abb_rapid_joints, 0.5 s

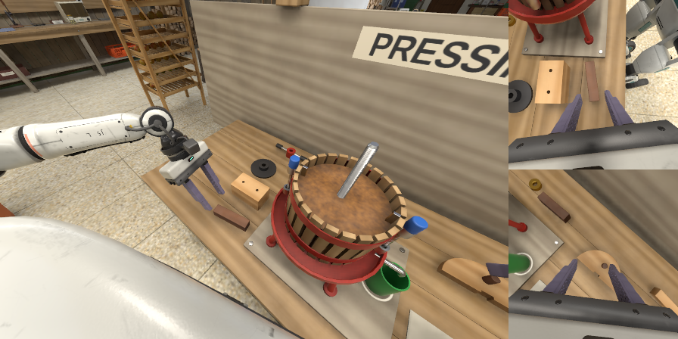R joints 105 91 -108 110 -92 68 2, 437 -445 124, 32 10 -94, 30 -96 0, 74. L joints 58 77 -66 118 -79 74 -59, 362 259 89, -4 -40 -92, -100 9 0, 54. Torso joints 261. Base. Camera 143 31 529, 63 27 -73, 39 -92 0
T_ROB_R: MoveAbsJ [105.1,90.9,-108.0,110.1,-91.7,67.8,2.1], vmax, fine, tool0;
T_ROB_R: g_MoveTo 74.3;
T_ROB_L: MoveAbsJ [57.9,76.9,-65.9,117.9,-79.3,73.8,-58.9], vmax, fine, tool0;
T_ROB_L: g_MoveTo 53.7;
Set_torso [260.8];
Set_base [0.0,0.0,0.0];

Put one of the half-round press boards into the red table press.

T_ROB_R: MoveAbsJ [102.5,88.2,-107.8,108.6,-98.4,69.6,25.7], vmax, fine, tool0;
Set_base [-0.1,0.0,0.0];
